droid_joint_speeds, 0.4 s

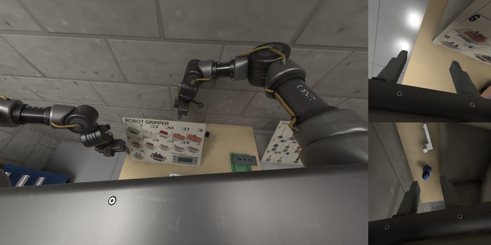R joints 84 7 -108 84 -57 -1 79, 525 0 197, 1 24 -97, -100 5 0, 36. L joints 82 49 -123 127 -60 -27 -17, 336 317 150, 0 0 -100, 0 -100 0, 76. Torso joints 914. Base. Camera 119 -4 793, 51 -3 -86, -6 -100 0

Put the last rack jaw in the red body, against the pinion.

[-0.36, -0.14, -0.22, -0.51, 0.33, -0.02, -0.33, 0.67, 0.00, 0.00, 0.00, -0.01, 0.00, 0.01, -0.01, 0.31, 0.000, 0.000, 0.000, 0.000]
